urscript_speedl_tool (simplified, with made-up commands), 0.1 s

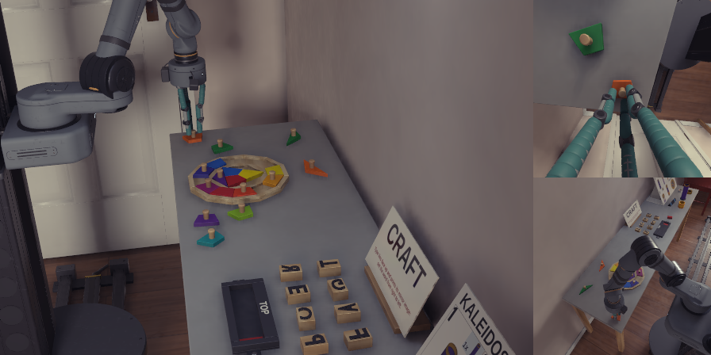R -245 836 2017, 0 100 0, -52 0 -85, 23. Base. Camera 872, -2 44 90, 100 4 0

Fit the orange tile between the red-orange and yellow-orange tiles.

speedl(in_tool([-0.001, -0.001, 0.042, 0.00, 0.00, 0.00]), a=5)
rq_move(210)
set_base([0.000, 0.000, 0.00])
